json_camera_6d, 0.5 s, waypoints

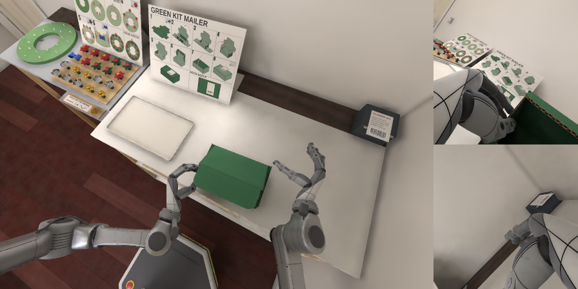R 243 33 605, -37 -73 57, 92 -37 12, 104, tips 9 -10 133, 25 111 135, 6 113 135, -12 113 131. L -60 92 648, 79 -47 40, 55 83 -11, 5, tips 17 -42 133, 24 -64 135, 7 -62 134, -11 -60 131. Base. Camera 728, -4 -41 -91
{"right": {"position": [0.243, 0.033, 0.605], "rotation": [-0.126, -0.570, -0.812, 0.920, -0.374, 0.120], "gripper": 0.104, "thumb": [0.009, -0.010, 0.133], "index": [0.025, 0.111, 0.135], "middle": [0.006, 0.113, 0.135], "ring": [-0.012, 0.113, 0.131]}, "left": {"position": [-0.060, 0.092, 0.648], "rotation": [0.279, -0.303, -0.911, 0.552, 0.827, -0.106], "gripper": 0.005, "thumb": [0.017, -0.042, 0.133], "index": [0.024, -0.064, 0.135], "middle": [0.007, -0.062, 0.134], "ring": [-0.011, -0.060, 0.131]}, "base": [0.000, 0.000, 0.000]}

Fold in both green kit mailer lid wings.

{"right": {"position": [0.220, 0.027, 0.613], "rotation": [-0.126, -0.574, -0.809, 0.921, -0.371, 0.120], "gripper": 0.104, "thumb": [0.008, -0.016, 0.130], "index": [0.025, 0.118, 0.131], "middle": [0.006, 0.119, 0.132], "ring": [-0.012, 0.119, 0.129]}, "left": {"position": [-0.060, 0.092, 0.649], "rotation": [0.280, -0.303, -0.911, 0.550, 0.828, -0.106], "gripper": 0.007, "thumb": [0.017, -0.041, 0.133], "index": [0.024, -0.065, 0.135], "middle": [0.007, -0.063, 0.134], "ring": [-0.011, -0.062, 0.131]}, "base": [0.000, 0.000, 0.000]}
